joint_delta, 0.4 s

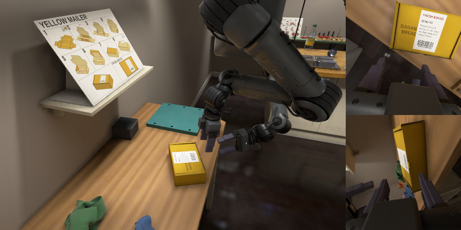R joints -31 15 -78 65 64 33 113, 37 -3 926, 84 47 -26, -23 -13 -97, 60. L joints -52 -5 -42 128 80 -50 -25, 86 106 1010, 9 5 -99, 49 -87 0, 70. Torso joints 764. Base. Camera -51 826 1569, 32 -80 -51, -93 -37 0

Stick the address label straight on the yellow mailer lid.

done
